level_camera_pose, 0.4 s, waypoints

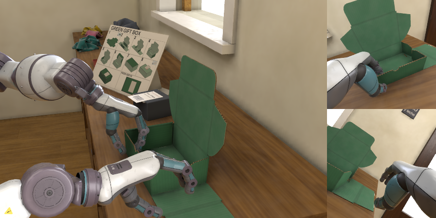R 9 437 591, 59 77 24, 72 -64 28, 60, tips 21 18 153, 30 98 154, 5 98 155. L -100 482 890, 15 96 -23, -93 6 -37, 24, tips 22 -36 153, 30 -80 154, 6 -81 154. Base. Camera 535, 0 38 93, 100 1 0
R502609398559577524572436528060t500500500i500500500m500500500 L475621473515596477407506463024t500500500i500500500m500500500 B500500500

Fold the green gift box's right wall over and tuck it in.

L475621473515596477407506463018t500496501i500503500m500504500
